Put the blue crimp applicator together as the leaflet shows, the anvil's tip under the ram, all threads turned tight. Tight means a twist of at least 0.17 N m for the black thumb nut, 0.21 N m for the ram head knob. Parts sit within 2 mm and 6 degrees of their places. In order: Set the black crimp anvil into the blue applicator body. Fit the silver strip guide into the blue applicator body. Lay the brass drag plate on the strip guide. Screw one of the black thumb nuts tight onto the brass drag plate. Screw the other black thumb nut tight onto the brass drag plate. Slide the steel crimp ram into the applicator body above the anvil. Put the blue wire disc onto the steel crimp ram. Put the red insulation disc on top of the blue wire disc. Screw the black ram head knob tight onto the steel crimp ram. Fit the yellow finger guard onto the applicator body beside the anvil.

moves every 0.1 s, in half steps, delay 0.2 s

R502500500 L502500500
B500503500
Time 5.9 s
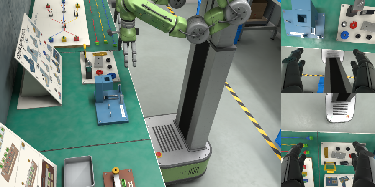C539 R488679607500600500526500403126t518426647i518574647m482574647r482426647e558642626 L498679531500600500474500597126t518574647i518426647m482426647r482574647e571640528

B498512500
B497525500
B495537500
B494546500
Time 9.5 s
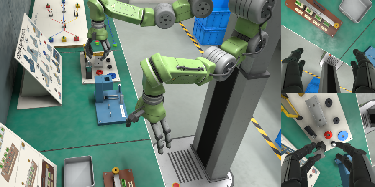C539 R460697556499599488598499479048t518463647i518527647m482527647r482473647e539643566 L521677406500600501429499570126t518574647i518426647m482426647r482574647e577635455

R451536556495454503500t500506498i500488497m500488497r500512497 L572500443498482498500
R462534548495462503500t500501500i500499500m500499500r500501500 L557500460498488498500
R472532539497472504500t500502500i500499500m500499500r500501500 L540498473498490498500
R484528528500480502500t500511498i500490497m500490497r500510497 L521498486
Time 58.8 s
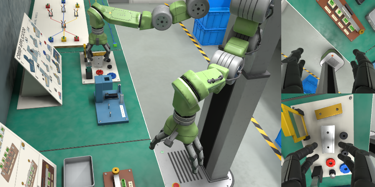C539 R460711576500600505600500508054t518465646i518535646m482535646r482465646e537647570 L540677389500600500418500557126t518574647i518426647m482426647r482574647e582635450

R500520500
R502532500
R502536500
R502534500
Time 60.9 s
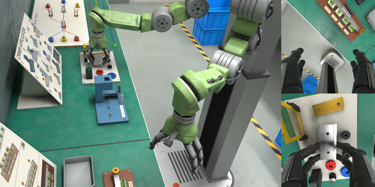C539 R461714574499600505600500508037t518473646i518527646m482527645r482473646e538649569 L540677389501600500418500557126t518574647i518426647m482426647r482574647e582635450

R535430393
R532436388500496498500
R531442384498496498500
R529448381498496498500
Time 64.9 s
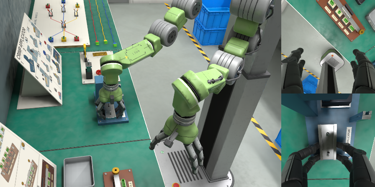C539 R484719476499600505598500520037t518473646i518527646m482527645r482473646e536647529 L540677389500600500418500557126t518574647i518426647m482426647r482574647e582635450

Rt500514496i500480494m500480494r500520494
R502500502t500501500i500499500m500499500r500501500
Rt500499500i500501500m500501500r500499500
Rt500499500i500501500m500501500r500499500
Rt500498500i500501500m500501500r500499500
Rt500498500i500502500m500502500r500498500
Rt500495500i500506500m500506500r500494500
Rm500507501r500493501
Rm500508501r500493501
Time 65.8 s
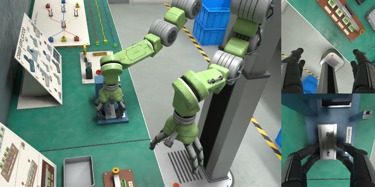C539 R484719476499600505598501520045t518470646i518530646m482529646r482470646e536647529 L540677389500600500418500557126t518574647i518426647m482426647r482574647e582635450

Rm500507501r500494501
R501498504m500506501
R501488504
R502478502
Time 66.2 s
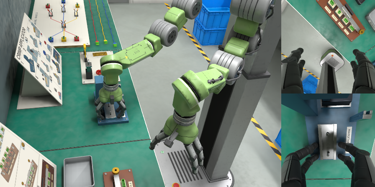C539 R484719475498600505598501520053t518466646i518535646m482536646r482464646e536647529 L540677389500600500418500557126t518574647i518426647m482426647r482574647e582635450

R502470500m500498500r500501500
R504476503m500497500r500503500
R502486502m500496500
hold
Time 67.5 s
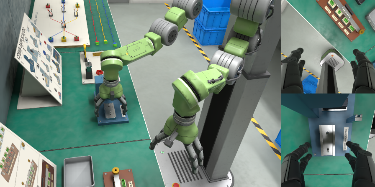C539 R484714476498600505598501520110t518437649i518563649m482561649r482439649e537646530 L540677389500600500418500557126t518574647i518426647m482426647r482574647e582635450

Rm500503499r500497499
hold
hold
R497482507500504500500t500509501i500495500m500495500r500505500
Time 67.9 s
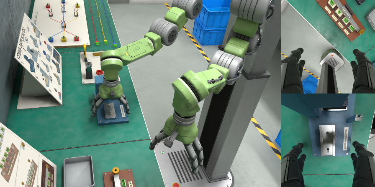C539 R484714476499600505598500520126t518426647i518574647m482573647r482427647e537646530 L540677389500600500418500557126t518574647i518426647m482426647r482574647e582635450

R489466514500508500500t500513501i500489500m500489500r500511500
R481446527498512500500t500512500i500489500m500489500r500511500
R476432542498518500500t500508499i500490499m500490499r500510499
R469422565500524500500t500505499i500490499m500490499r500510499
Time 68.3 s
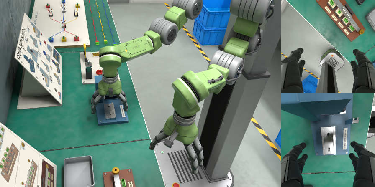C539 R482709477499600505599501517114t518436647i518566647m482566647r482434647e536645530 L540677389500600500418500557126t518574647i518426647m482426647r482574647e582635450

R465422585500530500500t500504500i500489500m500489500r500511500
R464432601500536500500t500505500i500488500m500488500r500512500
R466446612500538498500t500507500i500488498m500488498r500512498
R469462620500540498500t500508500i500488494m500488494r500512494
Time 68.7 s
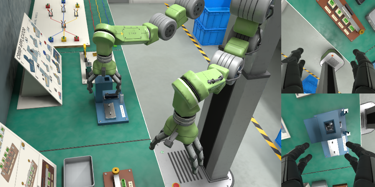C539 R476693491499600503600501498094t518443647i518553647m482553647r482447647e535643537 L540677389500600500418500557126t518574647i518426647m482426647r482574647e582635450

R471476627500542498500t500508500i500488488m500488488r500513488
R473492629502544498500t500508499i500487486m500488486r500513486
R475502630502546500500t500509495i500489490m500489490r500511490
R477512630500546500500t500509491i500495495m500495495r500505495
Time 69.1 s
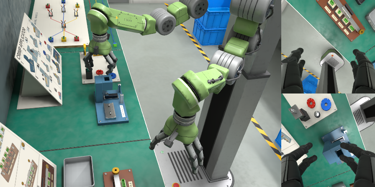C539 R469686516500600502595501469068t518452647i518537638m482537638r482464638e536642548 L540677389500600500418500557126t518574647i518426647m482426647r482574647e582635450

R477520630500546500500t500510488i500497498m500497498r500502498
R480528626500546500500t500511488i500497499m500497499r500503499
R480532624502544500500t500510493
R482536625502544500500t500505499i500497499m500497499r500503499
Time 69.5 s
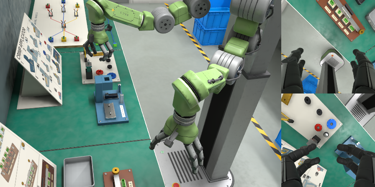C539 R464689542501600501580500440048t518465636i518529631m482529631r482471631e536645558 L540677389500600500418500557126t518574647i518426647m482426647r482574647e582635450

R480540623500542502500t500502503i500489496m500488496r500511496
R483546621500540502500t500496500i500499500m500499500r500500501
R481548619502538502500t500501497r500498501
R482550617502536502500t500503497
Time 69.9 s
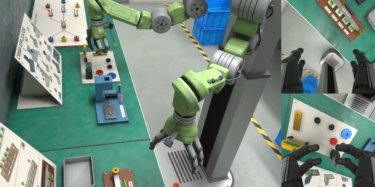C539 R460697568501600500558500418034t518472633i518522628m482522629r482478628e536650567 L540677389500600500418500557126t518574647i518426647m482426647r482574647e582635450

R483552611502532502500m500503501
R483550599502526502500t500502500
R484544582502520502500
R489536557502512502500
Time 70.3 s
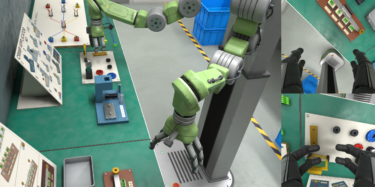C539 R457708591501600500536500407035t518474630i518525630m482526630r482474630e532652575 L540677389500600500418500557126t518574647i518426647m482426647r482574647e582635450

R495528536502506502500
R499516518
hold
hold
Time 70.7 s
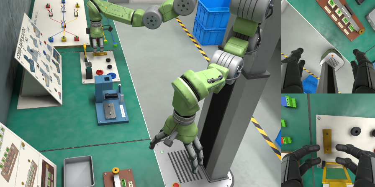C539 R455716602500600500528500404035t518474631i518525630m482526630r482474630e529652580 L540677389500600500418500557126t518574647i518426647m482426647r482574647e582635450

hold
hold
hold
hold
R500498498
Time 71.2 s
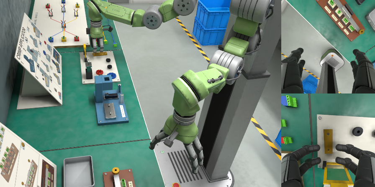C539 R455716603500600501528501404035t518474631i518525630m482526630r482474630e529652581 L540677389501600500418500557126t518574647i518426647m482426647r482574647e582635450

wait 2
R502498500
R502500500
R504508501
R504518501
R502530500
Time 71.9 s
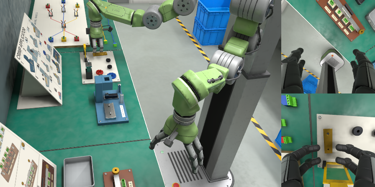C539 R454716602500600501528501404035t518474631i518525630m482526630r482474630e529652581 L540677389500600500418500557126t518574647i518426647m482426647r482574647e582635450

R502536500
R502534500
R502524500
R502512500
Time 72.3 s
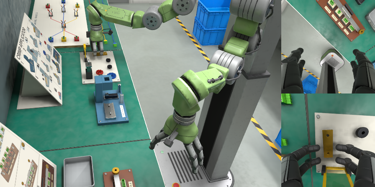C539 R455722602500600500528500404035t518474631i518525630m482526630r482474630e528653581 L540677389500600500418500557126t518574647i518426647m482426647r482574647e582635450

hold
Ri500501501
hold
Rt500503501i500498501m500498501r500502501
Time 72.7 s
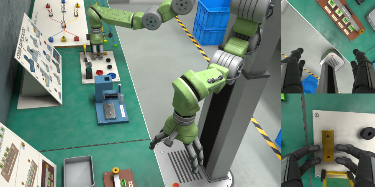C539 R454725602500600501528501404035t518474630i518525630m482526630r482474630e528653581 L540677389500600500418500557126t518574647i518426647m482426647r482574647e582635450

Rt500508500i500492500m500492500r500508500
Rt500506500i500494500m500494500r500506500
Rt500503498i500494498m500494498r500506498
Rt500504497i500491495m500491495r500509495
Rt500507496i500488494m500488494r500512494
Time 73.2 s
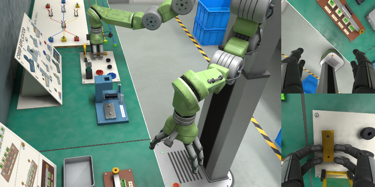C539 R454725602500600501528501404024t518480631i518521630m482521630r482479630e528653581 L540677389500600500418500557126t518574647i518426647m482426647r482574647e582635450

R502496500
R502482498m500491496
R503466493500498500500r500510496
R508452471500494500500
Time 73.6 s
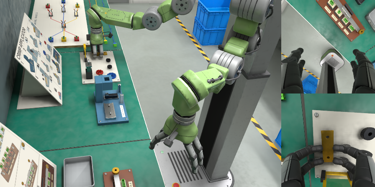C539 R455725602500600501528501404021t518481629i518518629m482518628r482481629e528654581 L540677389501600500418500557126t518574647i518426647m482426647r482574647e582635450

R513444445500488500500
R520442418500480500500
R527442401500474500500
R533446392500470498500
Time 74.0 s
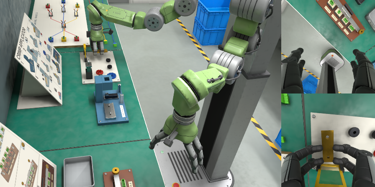C539 R456717597499600501532501405021t518481629i518518629m482518629r482482629e531654578 L540677389501600500418500557126t518574647i518426647m482426647r482574647e582635450

R536448389498468498500
R538452387498464498500
R542456388498462498500
R544460388498460498500
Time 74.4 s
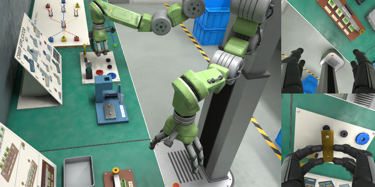C539 R462706575499600501551501414021t518481629i518518629m482518629r482482629e538654570 L540677389501600500418500557126t518574647i518426647m482426647r482574647e582635450

R546462389498460500500
R548466387498458500500
R551470386498458498500
R551474386498458498500
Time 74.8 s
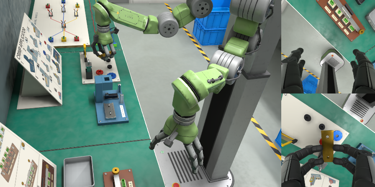C539 R470697552499600501572501431021t518481629i518518629m482518629r482482629e545653564 L540677389501600500418500557126t518574647i518426647m482426647r482574647e582635450

R551476386498456498500
R553484386498456498500
R551488384498458500500
R549496383498460500500e501484462 Le500502500
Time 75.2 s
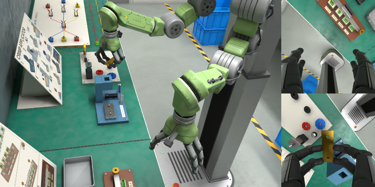C539 R480692528499600500590501456021t518481629i518518629m482518629r482482629e548651558 L540677389501600500418500557126t518574647i518426647m482426647r482574647e582635450

R547506383498460500500
R541520384498462500500
R530536388498464500500
R508554398498466500500
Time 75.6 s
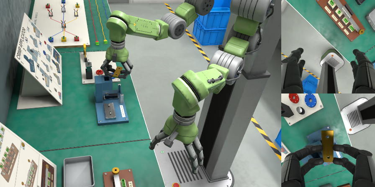C539 R489691504499600500599501484021t518481629i518518629m482518629r482482629e548648550 L540677389500600500418500557126t518574647i518426647m482426647r482574647e582635450

R486568412498468500500
R469572437498474502500
R462566462496480501500
R467552483496486501500
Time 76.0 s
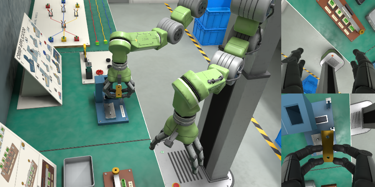C539 R491702482500600501600500509021t518481629i518518629m482518629r482482629e543649537 L540677389500600500418500557126t518574647i518426647m482426647r482574647e582636450

R474534495496492501500
R486518499497496504500
hold
hold
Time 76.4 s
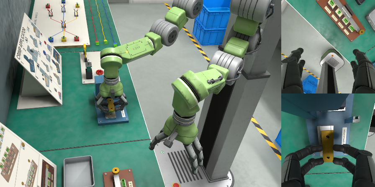C539 R484714477501600501598499520021t518481629i518518629m482518629r482482629e537648532 L540677389500600500418500557126t518574647i518426647m482426647r482574647e582635450

hold
hold
hold
R501498504
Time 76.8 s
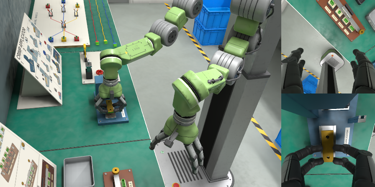C539 R483715476499600500598501520021t518481629i518518629m482518629r482482629e537648532 L540677389500600500418500557126t518574647i518426647m482426647r482574647e582635450

R501498506
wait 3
R502500502
R502504502502500500500
R504508503
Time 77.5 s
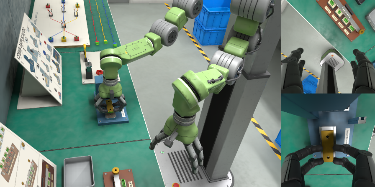C539 R483715477499600500598501520021t518481629i518518629m482518629r482482629e537648532 L540677389500600500418500557126t518574647i518426647m482426647r482574647e582635450

R502510502
R502510502
R502508502
R502508502
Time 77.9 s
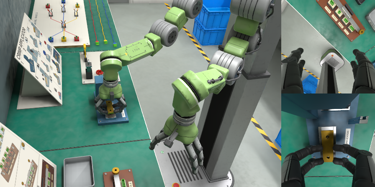C539 R483717477499600501598501520021t518481629i518518629m482518629r482482629e537648532 L540677389500600500418500557126t518574647i518426647m482426647r482574647e582635450

R502508502
R502506502
hold
hold
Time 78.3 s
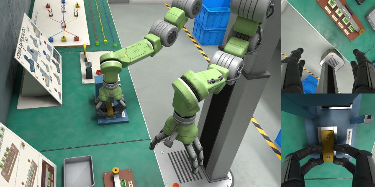C539 R483719477499600501598501520021t518481629i518518629m482518629r482482629e537648532 L540677389500600500418500557126t518574647i518426647m482426647r482574647e582635450

hold
R502500502t500503498i500495498m500495499r500505498
Rt500501500i500499500m500499500r500501500
Rt500499500i500501500m500501500r500499500
Rt500498500i500502500m500502500r500499500
Rt500497500i500502500m500502500r500498500
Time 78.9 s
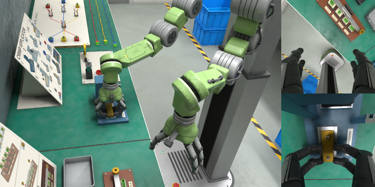C539 R483720477499600501598501520022t518481630i518519629m482519629r482481629e537649532 L540677389500600500418500557126t518574647i518426647m482426647r482574647e582635450

Rt500497500i500503500m500503500r500497500
Rt500495501i500506501m500506501r500494501
Rt500494501i500507501m500507501r500493501
Rt500495502i500507502m500507502r500493502
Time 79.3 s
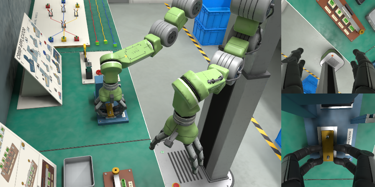C539 R483720477499600501598501520028t518478629i518521629m482521629r482479629e537648532 L540677389500600500418500557126t518574647i518426647m482426647r482574647e582635450

Rt501496502m500506502
R502494502r500496501
R501480504i500499500m500499500r500497501
R500464502m500497500r500500501
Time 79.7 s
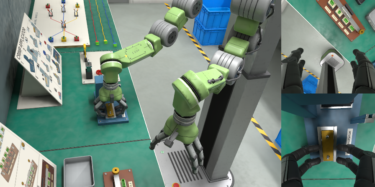C539 R484719477499600501598501520040t518473631i518528631m482529631r482473630e537648532 L540677389500600500418500557126t518574647i518426647m482426647r482574647e582635450

R500454502t500502499i500498500r500502500
R502460502r500503500
Ri500499500
hold
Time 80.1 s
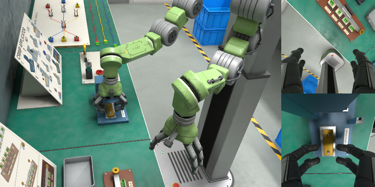C539 R483712477499600500598501520039t519472631i518527631m482527631r482472631e538648532 L540677389501600500418500557126t518574647i518426647m482426647r482574647e582635450

hold
hold
R502498502t500499502i500501502m500502502r500498502
Rt500489510i500511510m500512510r500488510
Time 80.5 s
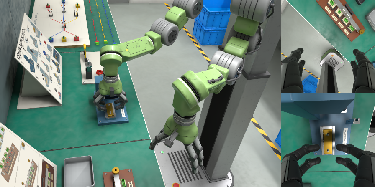C539 R483711477499600501598501520037t519473631i518527631m482526631r482474631e538647532 L540677389500600500418500557126t518574647i518426647m482426647r482574647e582635450

Rt500472516i500529516m500529516r500471516
Rt499461514i500536514m500536514r500464514
Rt499465506i500532507m500531507r500469507
Ri500520500m500520500r500480500
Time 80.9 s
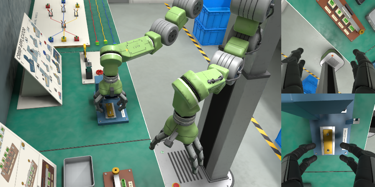C539 R484711477499600501598501520075t519455644i518545644m482546644r482454644e538647532 L540677389500600500418500557126t518574647i518426647m482426647r482574647e582635450

Ri500511499m500511499r500489499
Rt500497499i500505499m500505499r500495499
hold
R501490504t500508500i500494500m500493500r500506500
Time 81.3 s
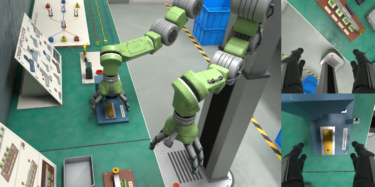C539 R483711477499600501598501520126t518427647i518573647m482573647r482427647e538647532 L540677389500600500418500557126t518574647i518426647m482426647r482574647e582635450

R500474510t500513500i500488500m500488500r500512500
R496454522t500512500i500489500m500489500r500511500
R492436533500498500500t500508499i500490499m500490499r500510499
R486424552500496500500t500505500i500490500m500489500r500510500
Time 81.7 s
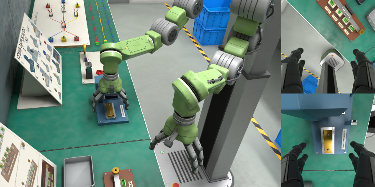C539 R483708478499600501598501520113t518436647i518565647m482565647r482435647e538647533 L540677389500600500418500557126t518574647i518426647m482426647r482574647e582635450

R482418574500494500500t500504500i500489500m500489500r500511500
R479428596500494498500t500505500i500488500m500488500r500512500
R478448612500494498500t500507500i500489500m500489500r500511500
R478474622502494498500t500508500i500489500m500489500r500511500
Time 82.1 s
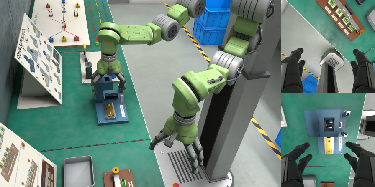C539 R480692490498600500597502523093t518443647i518553647m482552647r482447647e538645538 L540677389500600500418500557126t518574647i518426647m482426647r482574647e582635450

R482496627502492498500t500508500i500488500m500488500r500512500
R486514628502492498500t500508500i500488500m500488500r500512500
R491530629502492498500t500509500i500488500m500488500r500512500
R494540625502492498500t500509500i500488500m500488500r500512500
